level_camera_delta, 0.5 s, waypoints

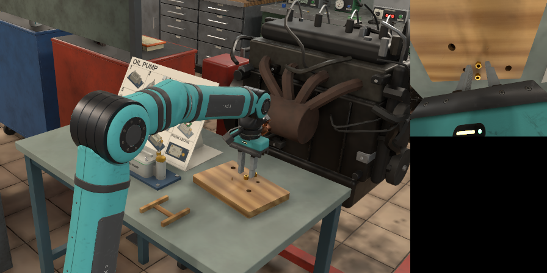R 151 694 1247, 0 100 1, -77 -1 64, 29. Camera 1583, 2 42 91, 100 -4 0

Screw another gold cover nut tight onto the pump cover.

R499512500
